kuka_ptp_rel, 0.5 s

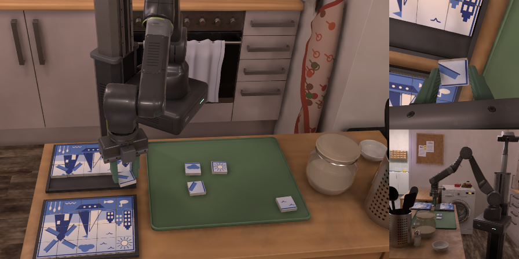R joints 68 42 82 0 56 -28, 199 -507 55, 0 0 -100, 64 77 1, 41. Torso joints 490. Base. Camera 659 -1194 825, -30 74 -60, 91 41 6

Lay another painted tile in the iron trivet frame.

PTP_REL {A1 8.76, A2 1.90, A3 -3.37, A4 -0.53, A5 1.48, A6 43.16}
GRIP(37.1)
